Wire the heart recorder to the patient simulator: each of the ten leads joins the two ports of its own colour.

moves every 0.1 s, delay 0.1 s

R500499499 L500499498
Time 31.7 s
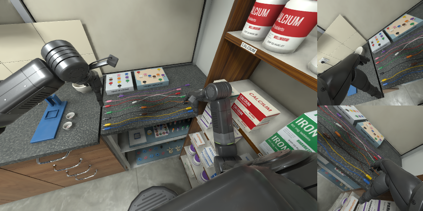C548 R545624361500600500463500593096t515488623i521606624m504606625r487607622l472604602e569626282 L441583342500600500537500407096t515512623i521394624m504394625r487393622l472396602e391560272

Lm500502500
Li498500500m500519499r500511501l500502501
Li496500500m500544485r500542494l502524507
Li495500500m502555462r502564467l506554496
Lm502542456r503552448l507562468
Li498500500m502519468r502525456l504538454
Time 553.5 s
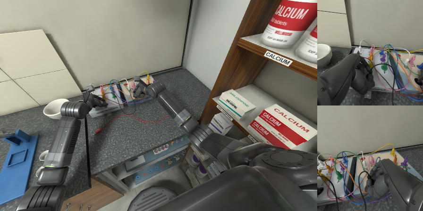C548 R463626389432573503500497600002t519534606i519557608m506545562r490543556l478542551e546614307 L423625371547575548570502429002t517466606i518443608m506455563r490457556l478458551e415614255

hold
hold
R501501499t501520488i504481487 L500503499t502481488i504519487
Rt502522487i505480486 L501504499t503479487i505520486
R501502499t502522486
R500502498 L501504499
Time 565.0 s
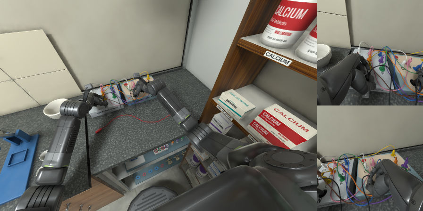C548 R462623390431572501500498600000t519540605i520549606m507545563r490543556l478542551e545613308 L424623371548573549571501429009t518471607i518436608m507457574r490460566l479461559e414614255

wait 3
L500500501
L500501502
hold
L501500501
hold
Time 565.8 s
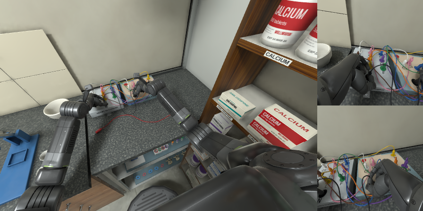C548 R462623390431572501500498600000t519540605i520549606m507545563r490543556l478542551e545613308 L424624371548573549571500429009t518470607i518436608m507457574r490460566l479461559e414614255

hold
L500499501t500496500i501505500
hold
Li501505500
Lt500498500i500505500
Lt500498500i500505500
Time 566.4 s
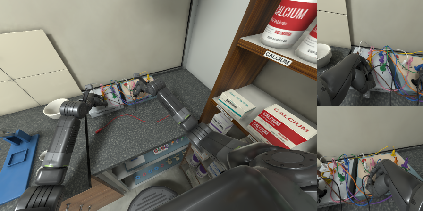C548 R462623390431572501500498600000t519540605i520549606m507545563r490543556l478542551e545613308 L424623371548573549571500429003t518467607i519441608m507457574r490460566l479461559e414613255

Lt500498500i501505500
Lt500498497i501504497
Lt502488492i503513491m500500498r500499498l500500498
Lt502479486i504520485m500500497r500500497
Lt503476484i505522483m500500497l501500497
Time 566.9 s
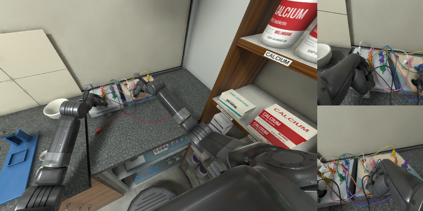C548 R462623390431572501500498600000t519540605i520549606m507545563r490543556l478542551e545613308 L424623371548573549571500429001t518466606i518443608m507457573r490460565l478461558e414613255

Lt503475483i505523482m500500497r500500497l501499498
L500501500m500500497r500500497l501499498
L500502500m500500497l501499498
L499504500i505524482m500500497r500500497l500500498
L499506501
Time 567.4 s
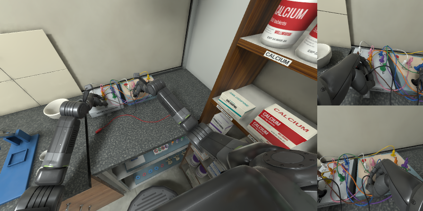C548 R462623390431572501500498600000t519540605i520549606m507545563r490543556l478542551e545613308 L424623371548573549571500429001t518466607i519443609m507457568r490460561l479460555e414614255

L499509501m500500497r500499497l500500498
L500511500
L501513500
L501512500t502475482i505523482m500499498r500499498l500499499
L501512500
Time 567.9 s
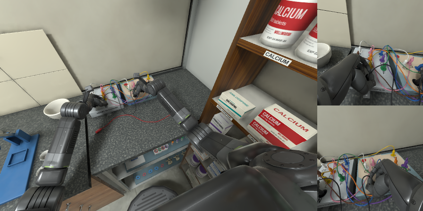C548 R462623390431572501500498600000t519540605i520549606m507545563r490543556l478542551e545613309 L423625372548572550571501429001t520466607i519443608m507457565r490459558l479460552e414614255

hold
Lt500475482m500499499r499499499l500499499
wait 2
L500512500
hold
L501513499
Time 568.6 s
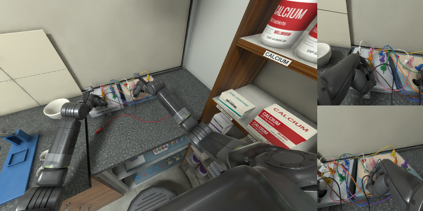C548 R462623390431572502500498600000t519540605i520549606m507545563r490543556l478542551e545613309 L423625372548572550571502429002t521466607i519444608m507455563r490458556l478458551e414614255

hold
hold
L501514500
hold
hold
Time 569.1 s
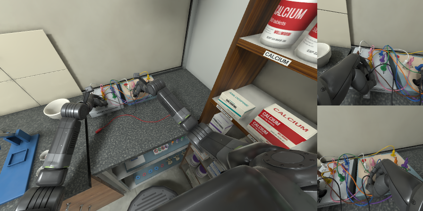C548 R462623390431572502500498600000t519540605i520549606m507545563r490543556l478542551e545613309 L423625372548572550571502429002t522466607i519444607m507455563r490458556l478458551e414614255

L500507499e497499499
L498503499
L499505500
L499508500
L500510500
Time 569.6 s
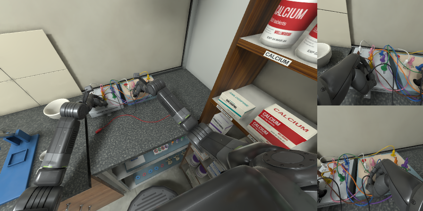C548 R462623390431572501500498600000t519540605i520549606m507545563r490543556l478542551e545613308 L423625371548572549571501429002t522466607i519444608m507455563r490458556l478458551e413613255

L499512500
L499514500
L500514499
L501514498
hold
